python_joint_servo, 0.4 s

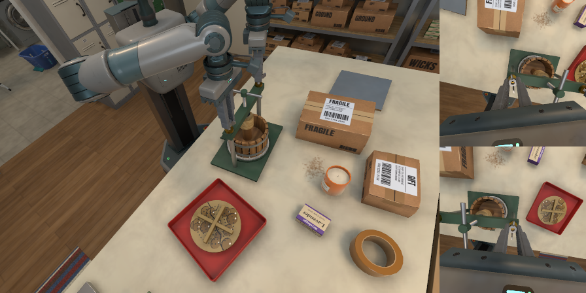R joints 119 24 -100 74 -65 100 -146, 668 -150 264, 0 0 -100, 26 -97 0, 20. L joints 131 19 -113 86 129 -86 93, 597 74 264, 0 0 -100, 57 -82 0, 19. Torso joints 607. Base. Camera 1027 -435 731, -52 34 -78, 68 71 -14
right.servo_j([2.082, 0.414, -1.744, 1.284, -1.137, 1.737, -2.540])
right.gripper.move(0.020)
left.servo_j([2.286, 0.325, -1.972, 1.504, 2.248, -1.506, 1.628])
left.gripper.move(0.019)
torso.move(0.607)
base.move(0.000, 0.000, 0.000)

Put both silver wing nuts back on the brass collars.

right.servo_j([2.064, 0.425, -1.745, 1.308, -1.145, 1.716, -2.530])
right.gripper.move(0.000)
left.servo_j([2.282, 0.327, -1.993, 1.528, 2.245, -1.473, 1.633])
left.gripper.move(0.000)
